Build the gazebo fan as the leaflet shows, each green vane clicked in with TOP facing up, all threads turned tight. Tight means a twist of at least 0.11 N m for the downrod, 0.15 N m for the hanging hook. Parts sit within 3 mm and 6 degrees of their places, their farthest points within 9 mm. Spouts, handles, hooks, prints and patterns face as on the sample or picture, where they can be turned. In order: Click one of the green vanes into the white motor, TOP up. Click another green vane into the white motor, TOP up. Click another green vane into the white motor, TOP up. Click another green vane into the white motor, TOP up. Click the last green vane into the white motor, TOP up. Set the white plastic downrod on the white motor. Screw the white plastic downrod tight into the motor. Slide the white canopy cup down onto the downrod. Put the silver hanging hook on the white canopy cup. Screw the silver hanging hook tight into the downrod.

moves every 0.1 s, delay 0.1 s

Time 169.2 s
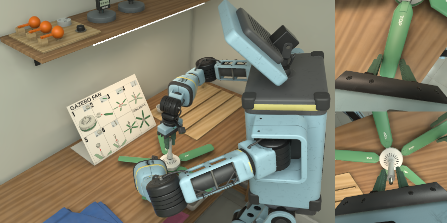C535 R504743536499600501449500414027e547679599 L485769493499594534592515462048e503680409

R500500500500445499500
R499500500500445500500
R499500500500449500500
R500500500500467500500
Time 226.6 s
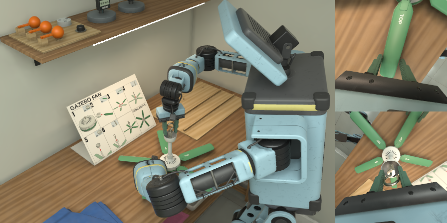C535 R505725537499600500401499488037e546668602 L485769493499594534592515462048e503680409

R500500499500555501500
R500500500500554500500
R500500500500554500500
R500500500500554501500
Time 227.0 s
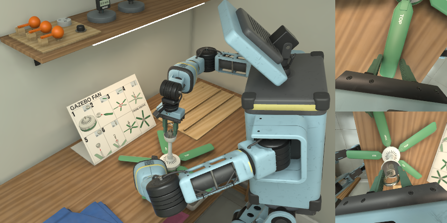C535 R505725536499600500422499563037e546669602 L485769493499594534592515462048e503680409

R500500500500555501500e500500500
R500500500500555500500
R500500500500554500500
R500500500500554500500
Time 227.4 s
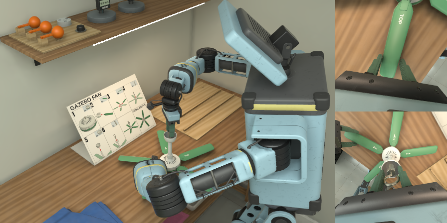C535 R505725536499600500492500600037e546670602 L485769493499594534592515462048e503680409

R500500500500554500500
R500500500500555500500
R500500500500555500500
R500500500500555500500
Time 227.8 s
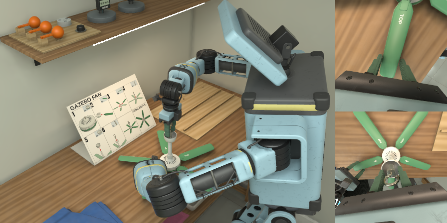C535 R505725537499600500567501575037e547672602 L485769493499594534592515462048e503680409

R501500500500554500500
R501500499500554500500
R500500499500546500500
R500500500500526500500
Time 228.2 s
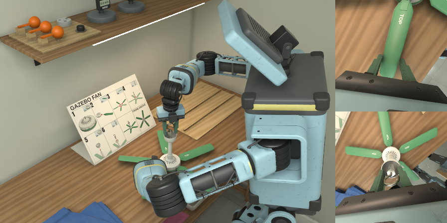C535 R505725536498600500600501505037e547674601 L485769493499594534592515462048e503680409

hold
hold
hold
R500500500500500500511
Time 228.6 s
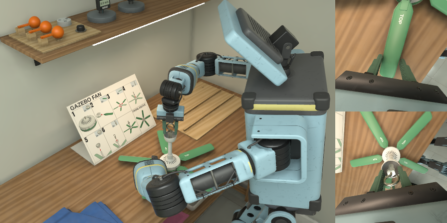C535 R505725537499600500600501491037e547674601 L485769493499594534592515462048e503680409

hold
hold
hold
R500500500500491500500
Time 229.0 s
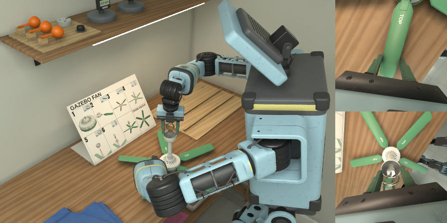C535 R505725537499600500600501491048e547674601 L485769493499594534592515462048e503680409

R500500500500471500500e499494500
R500500500500454500500
R500500500500447500500
R500500500501445500500
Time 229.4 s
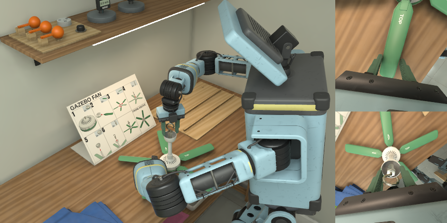C535 R505725536499600500588501547048e547672602 L485769493499594534592515462048e503680409

R500500500501445500500
R500500499500446500500
R500500500500446499500
R500499501500446500500
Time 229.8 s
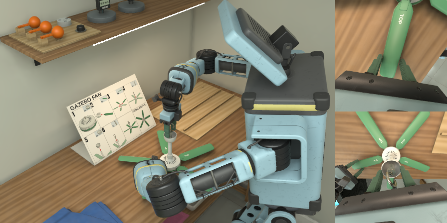C535 R505725536499600500527500596048e546671601 L485769493499594534592515462048e503680409

R500500500500446500500
R500500500500446500500
R500500500500445500500e499493499
R500500500500446500500
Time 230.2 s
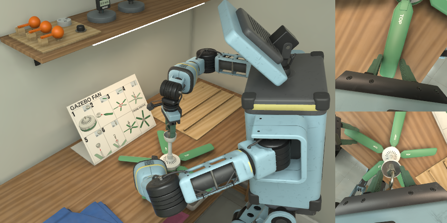C535 R505725537499600500449499586048e546669602 L485769493499594534592515462048e503680409

R500500500501446500500
R500500500501446500500
R500499500500445500500
R500500500500445499500
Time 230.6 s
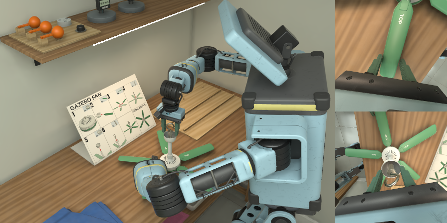C535 R505725536498600500403498523048e546668602 L485769493499594534592515462048e503680409

R500500500500446499500
R500500500500446500500
R500500500500446500500
R500500500501446500500
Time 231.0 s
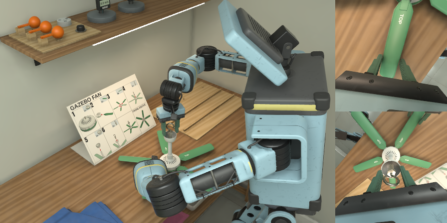C535 R505725537498600500416499446048e546667602 L485769493499594534592515462048e503680409

R500500500501446500500
R500500500500446499500
R500500500500446499500e500495500
R500500500500445500500
